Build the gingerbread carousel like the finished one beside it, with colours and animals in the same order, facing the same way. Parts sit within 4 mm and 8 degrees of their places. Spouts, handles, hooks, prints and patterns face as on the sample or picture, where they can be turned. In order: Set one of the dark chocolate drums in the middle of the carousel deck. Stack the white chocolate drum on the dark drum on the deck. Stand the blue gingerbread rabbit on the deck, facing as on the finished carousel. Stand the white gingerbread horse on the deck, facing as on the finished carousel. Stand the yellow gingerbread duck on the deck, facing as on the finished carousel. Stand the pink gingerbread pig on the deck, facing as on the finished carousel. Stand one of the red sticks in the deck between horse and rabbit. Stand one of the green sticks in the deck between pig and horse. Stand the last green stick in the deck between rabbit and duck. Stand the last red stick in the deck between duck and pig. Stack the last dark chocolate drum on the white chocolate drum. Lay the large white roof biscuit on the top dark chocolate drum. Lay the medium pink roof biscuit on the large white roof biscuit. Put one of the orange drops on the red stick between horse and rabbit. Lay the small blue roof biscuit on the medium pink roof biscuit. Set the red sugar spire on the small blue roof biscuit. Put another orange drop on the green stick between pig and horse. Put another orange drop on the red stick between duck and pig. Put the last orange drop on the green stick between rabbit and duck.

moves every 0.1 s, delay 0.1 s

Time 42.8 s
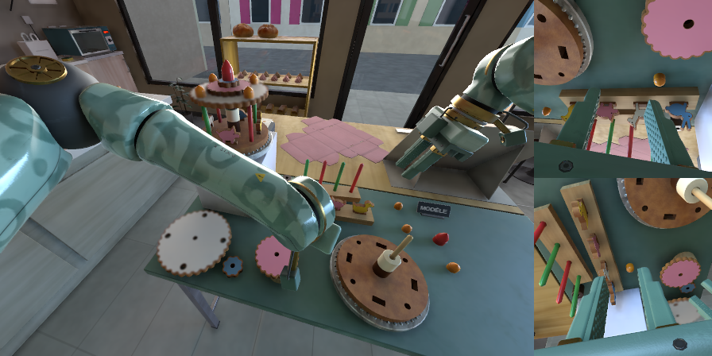C542 R579571332468594506479499402030e626544268 L523596311526587542415500553045e443521302 E500541

L470495505497486502500
L478497503497490501500
L487498502498494501500
hold
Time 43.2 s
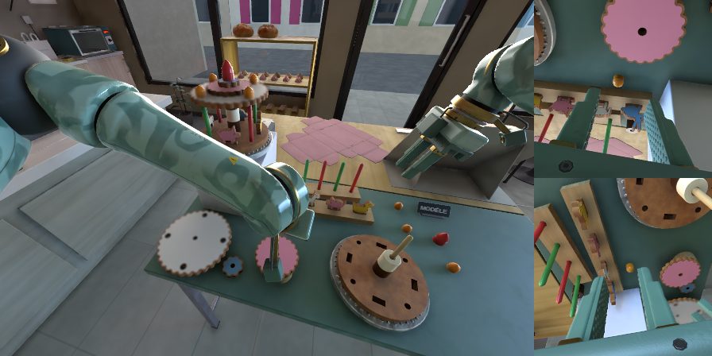C542 R579571332468594506479499402030e626544268 L511594313516589542407500536045e436517301 E500541

hold
hold
R498501501
R490506506
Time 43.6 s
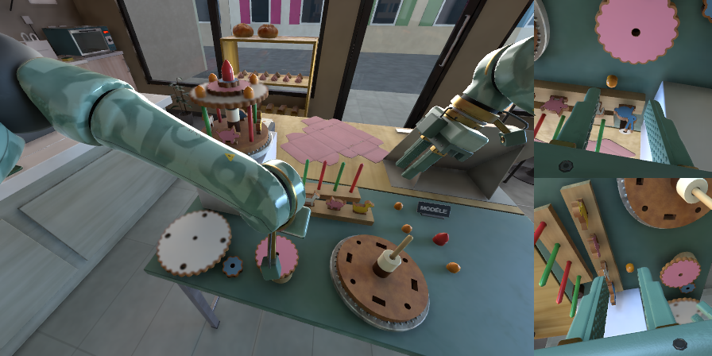C542 R579571332468594506479499402030e626544267 L509594314515590541406500534045e436516300 E500541

R477515514499501501500
R462527523498502501500e478509528
R448537528498502500500e469510535
R436544529499501500500e461515537
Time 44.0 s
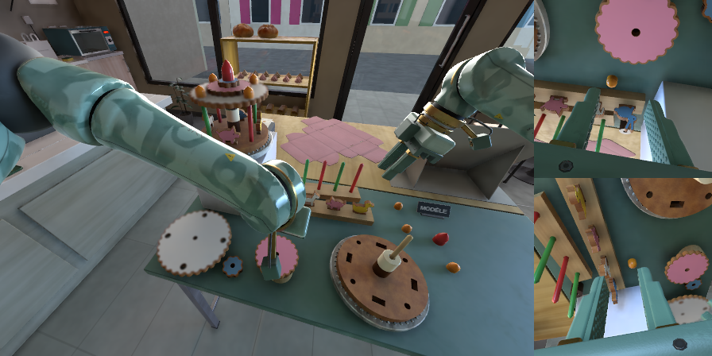C541 R569578338467594505478497402030e621547275 L509594314515590542406500534045e436516300 E500541

R430548525e456518536
R429547519e454519531
R435542513503500500500e457518524
R446534508504499500500e464514517
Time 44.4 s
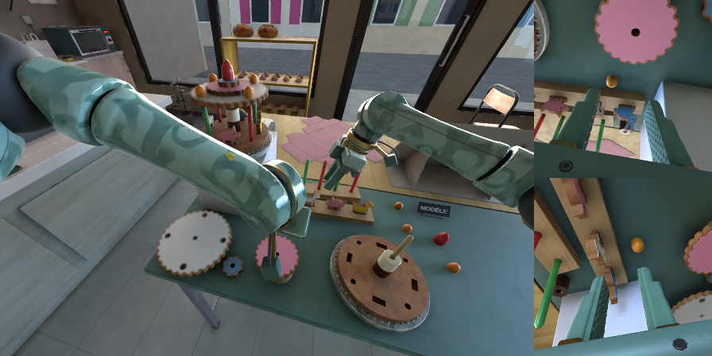C542 R541598349468595503478496403030e602554290 L509594314515590541406500534045e436516300 E500541

R462523504503499500500
R481511501
R494503500
R499500500501500500500
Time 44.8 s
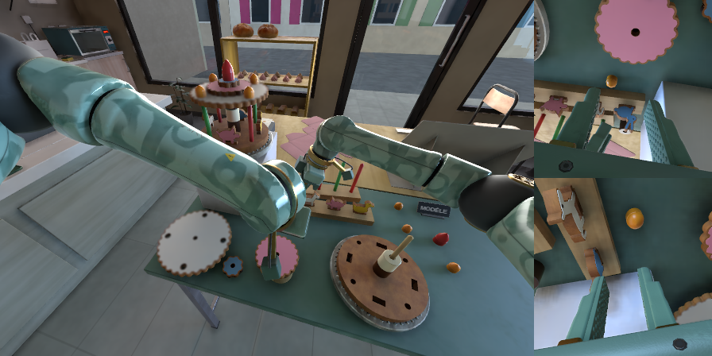C542 R524609352468595506479499402030e591558296 L509594314515590541406500534045e436516300 E500541

hold
R500499499
R500500502
R498502508
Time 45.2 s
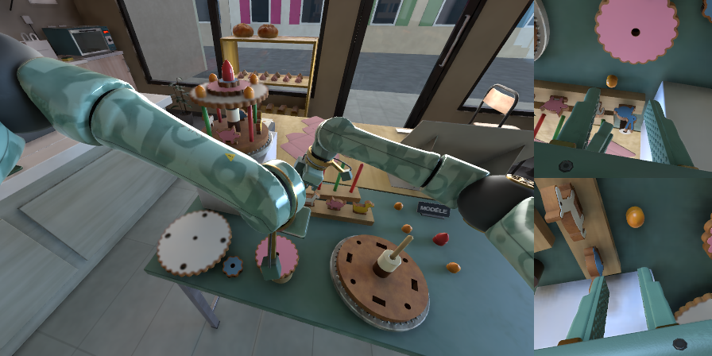C542 R524609352469595506479500402030e591559296 L509594314515590541406500534045e436516300 E500541

R496506515
R494511522
R491517523
R490523517
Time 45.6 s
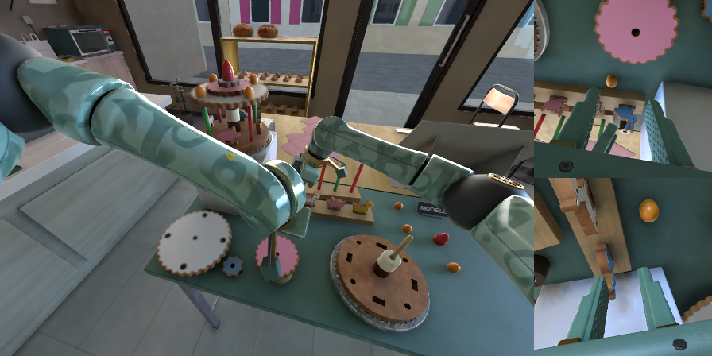C542 R523612359468595506479499402030e584560298 L509594314515590541406500534045e436516300 E500541

R490526510
R491524505
R493519502
R496512500
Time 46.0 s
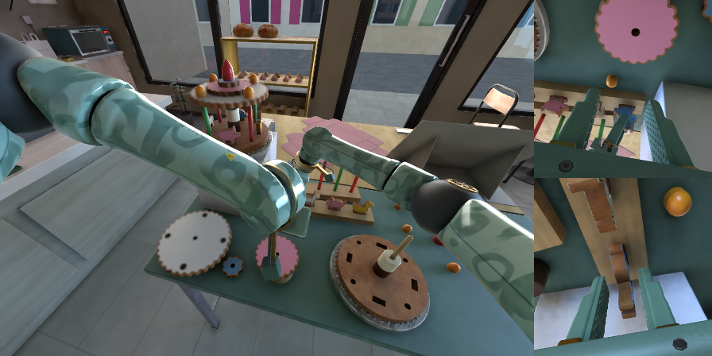C542 R519623364469595506479499402030e574565299 L509594314515590541406500534045e436516300 E500541

R498506500
R500502500
hold
R500500499500500501479
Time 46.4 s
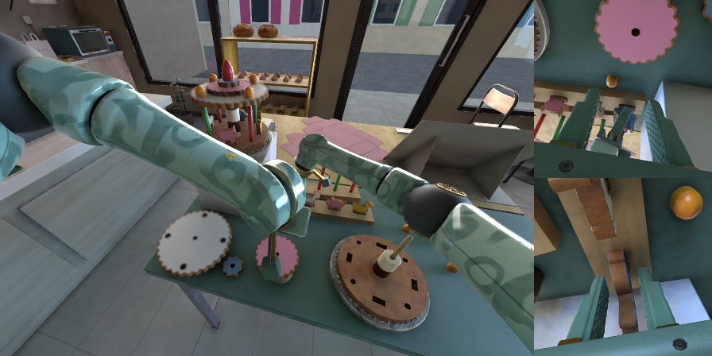C542 R518626364469595507479500402030e572566299 L509594314515590541406500534045e436516300 E500541

hold
hold
hold
hold
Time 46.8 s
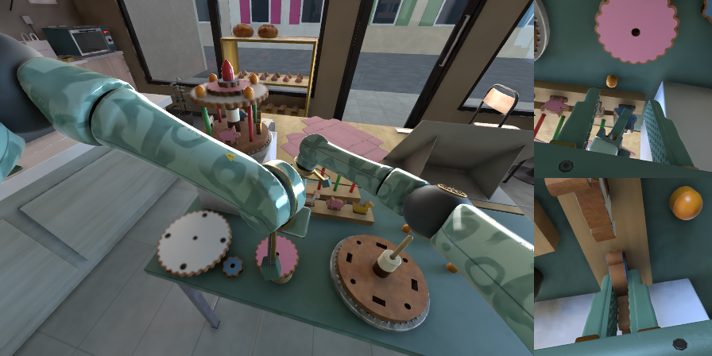C542 R518627364468594507479500402012e572567299 L509594314515590541406500534045e436516300 E500541

R500499500500500500497
R500499500500500500504
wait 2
R500494499
R500489499
R500482499
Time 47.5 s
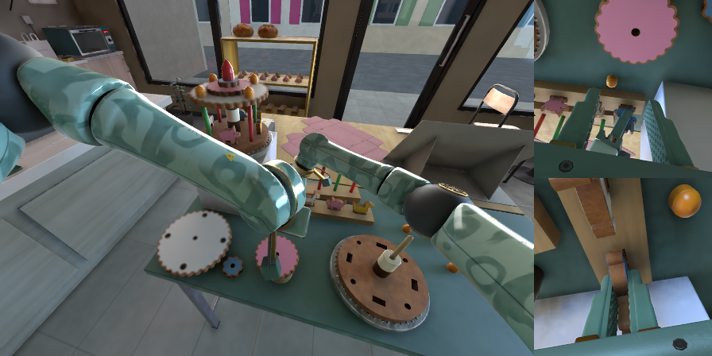C542 R518625364468594507479500402012e573566299 L509594314515590541406500534045e436516300 E500541

R499475498
R500469493
R500466486
R500464479e523481499
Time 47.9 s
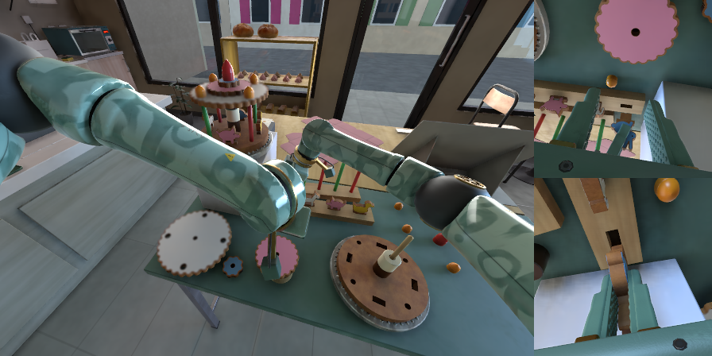C542 R518614362468594507479500402012e576562300 L509594314515590541406500534045e436516300 E500541

R500464474
R500464472
R500467473
R500474479
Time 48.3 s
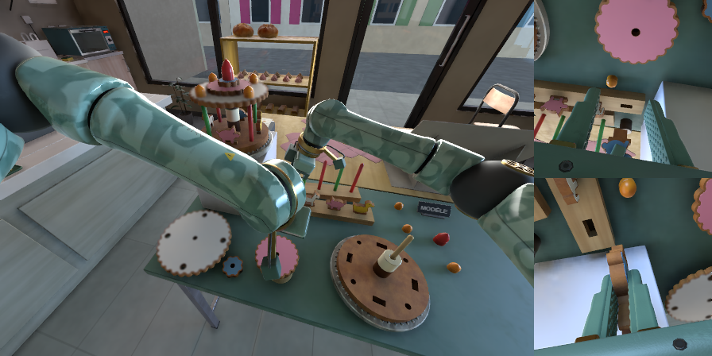C542 R517598352468594507479500402012e586554298 L509594314515590541406500534045e436516300 E500541

R500483487
R500492493
hold
hold
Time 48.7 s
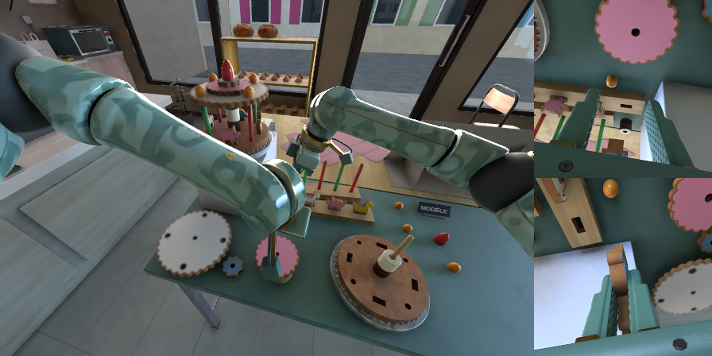C542 R517592347468594506479499402012e590549297 L509594314515590541406500534045e436516300 E500541

hold
B500497500
B502488500
B504476500
B506465501
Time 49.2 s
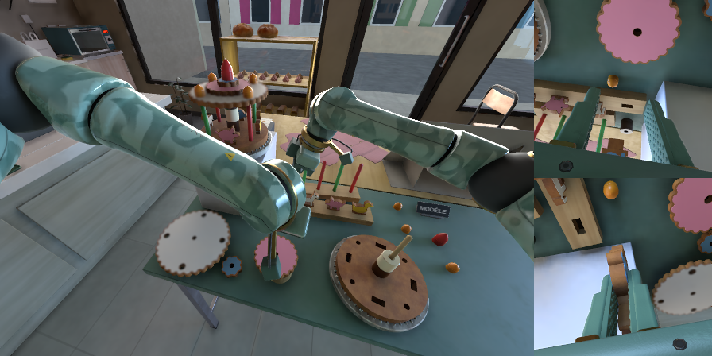C541 R517592347468595506479499402012e591549298 L510594314515590542406500534045e437516301 E500541

B507455501
R501499500 B508447501
B508442500
B509441500
